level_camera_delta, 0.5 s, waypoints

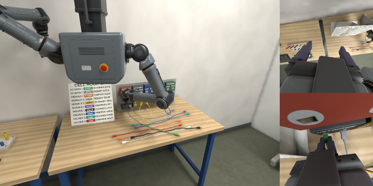R -145 627 1198, -16 86 48, 95 0 32, 15. L -681 143 1104, 2 99 10, 100 -2 0, 94. Base. Camera 714, 0 38 93, 100 0 0

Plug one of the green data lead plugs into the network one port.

R496498513498500499485 L499499501500500500500 B500500500
